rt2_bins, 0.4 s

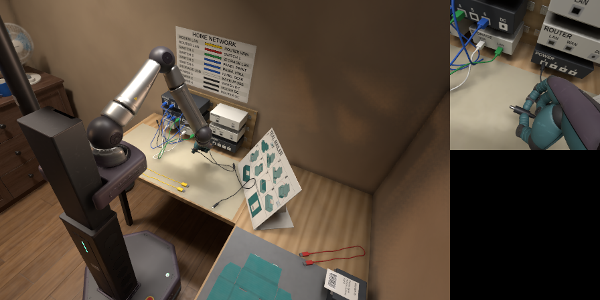R 469 -120 107, -16 38 -91, 98 -5 -19, 0, tips 18 35 106, 18 56 109, 7 45 63, -10 43 56, -22 42 51. Base. Camera -411 -650 997, 71 29 -64, 45 -89 9

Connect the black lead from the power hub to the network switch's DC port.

0 143 145 134 128 133 70 255 128 128 128 128 128 128 128 128 128 128 128 128 128 128 128 128 128 128
